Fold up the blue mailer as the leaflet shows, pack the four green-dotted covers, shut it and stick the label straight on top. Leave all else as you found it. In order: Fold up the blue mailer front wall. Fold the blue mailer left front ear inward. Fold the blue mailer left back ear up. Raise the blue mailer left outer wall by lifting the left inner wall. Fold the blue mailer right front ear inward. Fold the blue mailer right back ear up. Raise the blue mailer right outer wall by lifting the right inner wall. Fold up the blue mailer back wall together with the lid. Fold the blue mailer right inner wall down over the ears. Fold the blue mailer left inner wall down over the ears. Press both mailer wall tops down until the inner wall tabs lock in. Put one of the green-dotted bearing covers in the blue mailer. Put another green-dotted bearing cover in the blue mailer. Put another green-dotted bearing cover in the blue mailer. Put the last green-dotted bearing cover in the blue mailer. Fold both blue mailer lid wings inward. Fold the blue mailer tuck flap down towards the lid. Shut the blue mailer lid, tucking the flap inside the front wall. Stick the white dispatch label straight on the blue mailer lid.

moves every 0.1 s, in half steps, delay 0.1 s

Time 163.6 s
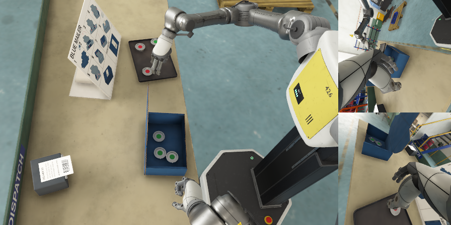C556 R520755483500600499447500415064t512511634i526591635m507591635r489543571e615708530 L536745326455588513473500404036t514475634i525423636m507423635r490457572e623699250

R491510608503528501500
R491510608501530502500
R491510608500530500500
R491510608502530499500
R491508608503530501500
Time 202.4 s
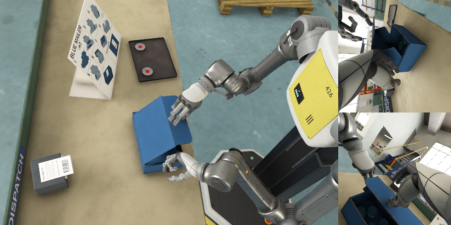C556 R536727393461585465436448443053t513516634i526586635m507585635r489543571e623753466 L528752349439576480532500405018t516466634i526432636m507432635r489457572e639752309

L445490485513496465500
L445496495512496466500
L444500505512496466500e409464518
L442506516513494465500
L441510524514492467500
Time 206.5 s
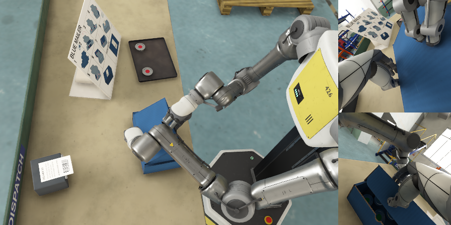C556 R531745391470592476428461442053t513517634i526586635m507586635r489543571e620752466 L498765382500600501542501409018t516466634i525432636m507432635r489457572e583723318

R516536506490500514500i499500500
R513536506490500511500i499499500
R511532502494500509500
R510526501t500502500 Li501501499
R507516500i500498500
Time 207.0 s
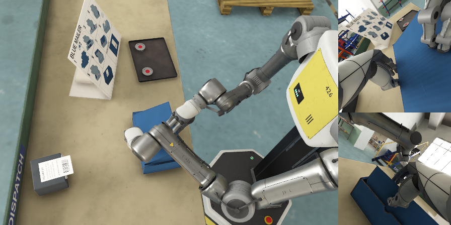C556 R534753392461587469432451445053t513517634i525587635m507586635r489543571e635755469 L498765382500600501542501409018t516466634i525432636m507432635r489457572e583723318

hold
Ri500497500
hold
R503502501502498499500
R506502501504498495500i500497500
R507502503506500491500i500496500
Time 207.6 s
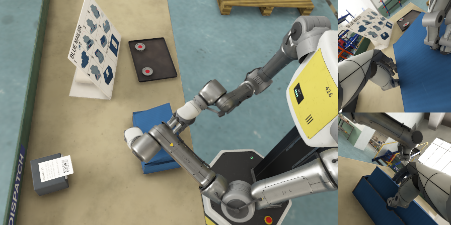C556 R535754392462587469432451445055t513516634i525587635m507586636r489543571e637755469 L498765382500600501542500409018t516466634i526433635m507432635r489457572e583723319

R510502505512500485500
R513502506517500482500i500495500 Li500500501
R511504502519500478500t500499500
R506504498520500475500t500498500 Li499500500
R503506498522500471500t500498500
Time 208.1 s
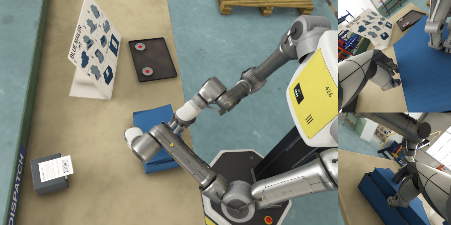C556 R538756394476595481426469440052t513518634i526586636m507586636r489543571e629754469 L498765382500600500542500409018t516466634i526433636m507432635r489457572e583723318

R503506498522500471500t500498500i500496499
R501508497523498473500i500496499
R501510497521498474500
R501510497518500479500
R501510497512500485500i500501501
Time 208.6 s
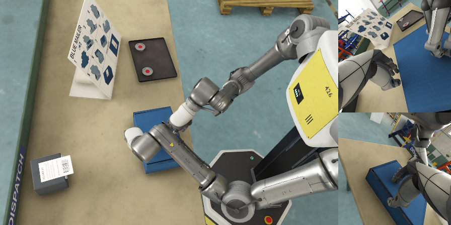C556 R539758394500600500422500437052t513516634i526582635m507587635r489543571e613751464 L498765382500600500542500409018t516466634i525433635m507432635r489457572e583723318

R502510499507500493500i500503501
R503512501504500495500
R503512501
Ri500503500m500499500
hold
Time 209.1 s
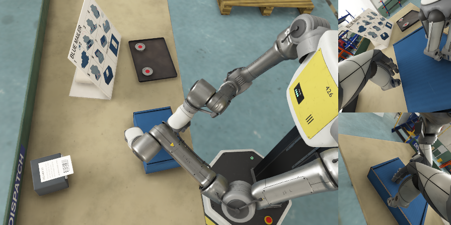C556 R539759394505600504422506437052t513516634i526583635m507586635r489543571e609749462 L498765382500600500542501409018t516466634i525433635m507432635r489457572e583723318

Ri500504500m500499501
R504510502t500502500i500500501m500499501 L500496500
R503496505t501505500i500496501m500496501 L499482498
R501482509t501508500i500492500m500492500 L498466494
R493468512498502501500t502510500i500494500m500490500 L501450490500498500500
R483462511496502505500t501504500i500495500m500495500 L507442486500496500500
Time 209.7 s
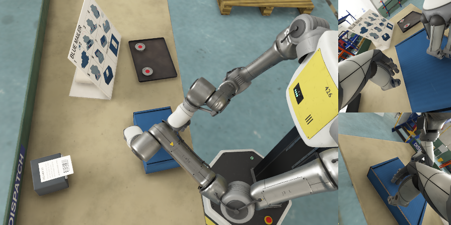C556 R538757395505600505422507437040t514522634i525578635m507580635r489543571e608749462 L497760382500600500542500409018t516466634i525433635m507432635r489457572e582722318

R465470513491504508500t500503500i500496500m500495500 L522450479500492500500
R448482515487506513500t500499500i500499500m500499500 L536464474500488500500
R426488519481508519500t501509498i500495499m500495499r500500499 L549476469499484498500
R411488521476510522500t500501500i500499500m500499500r500500501 L555480467499482498500
R404488524473512525500t500501500i500498500m500499500r500500501 L548486471500484500500
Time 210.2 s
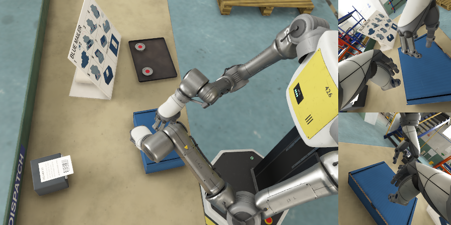C556 R524752399494600492419491442027t515530633i526572635m507573635r489543570e605748464 L506750375500600500552500414018t516466634i525433635m507432635r489457572e587725310

R404488524474512526500t500511498i499494499m500494499r500500499 L537490481502488499500
R404490524474512526500t500500501i500501500m500500501r500501500 L521494489
R402490525472512527500m500502501r500500501
R402490525472512527500r500500501
R404490524475512528500m500501500
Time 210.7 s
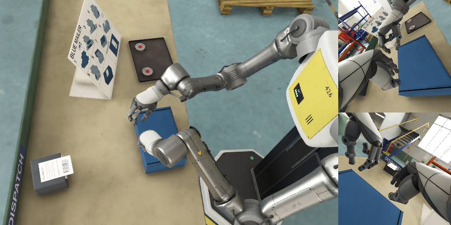C556 R496749404471591471419461456026t515530634i525572635m507573636r489544572e603746466 L512748371500600501558501418018t516466634i525433635m507432635r489457572e593729305

R404490521475514528500t500499500
R404490521474514526500
R406492520474512526500
R413492520476512525500
R434494516481510519500
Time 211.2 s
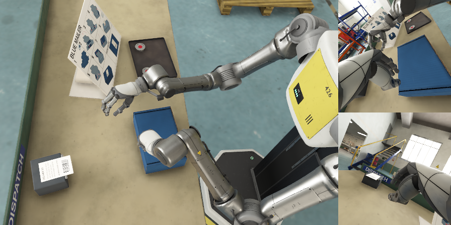C556 R469746409449574455427435476028t515529634i526573635m507573636r489544572e596743462 L512748371500600501558501418018t516466634i525433635m507432635r489457572e593729305

R459494510487506513500 L503498501
R482494505
R497498502499502503500
hold
hold
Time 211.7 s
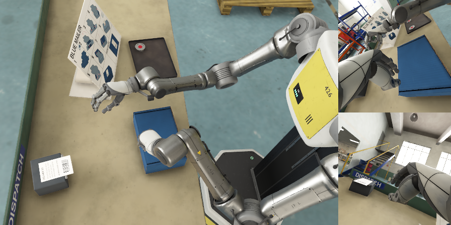C556 R461745411442566452432428484028t515529634i526573635m507573636r489544572e591740461 L512748371500600501558501418018t516466634i525433635m507432635r489457572e593729305

B501501501
B506508509
B514520522
L499500491500500500500 B521531533
B524536538
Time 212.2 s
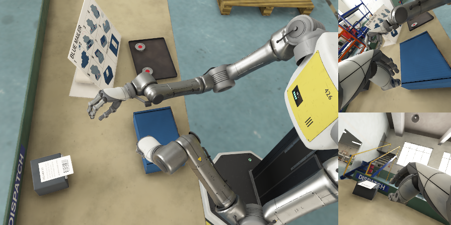C556 R457745397444565449433428482028t515529634i526573635m507573636r489544572e586740455 L510747360500600500561500421018t516466634i525433635m507432635r489457572e593729299

B522533535
B515522524
B506509510
hold
hold
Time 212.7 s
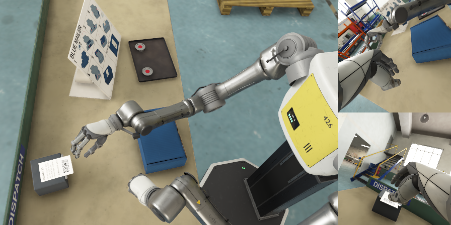C556 R451745363448566445435429475028t515529634i526573635m507573636r489544572e573740431 L507748331500600501568501426018t516466634i525433635m507432635r489457572e596729277

hold
hold
hold
hold
hold
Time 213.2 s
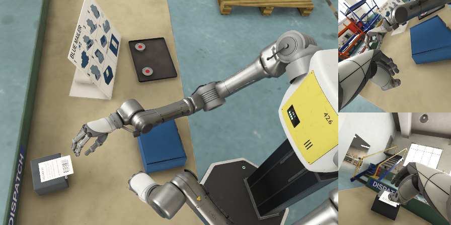C556 R451745364449566445435428475028t515529634i526573635m507573636r489544572e573740431 L507748332500600501568500426018t516466634i525433635m507432635r489457572e596729277

hold
hold
R499510498
R496526498
R492546498
